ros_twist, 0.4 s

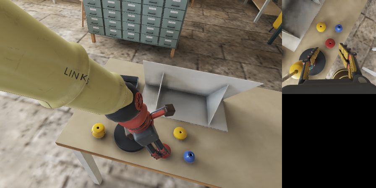R 484 -544 111, 14 -39 -91, -95 -32 0, 76. Camera 254 -461 604, 67 -4 -74, 1 -100 6

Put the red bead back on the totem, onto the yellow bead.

twist: {linear: {x: 0.005, y: -0.074, z: -0.111}, angular: {x: 0.10, y: 0.05, z: -0.07}}
gripper: {position: 0.076}
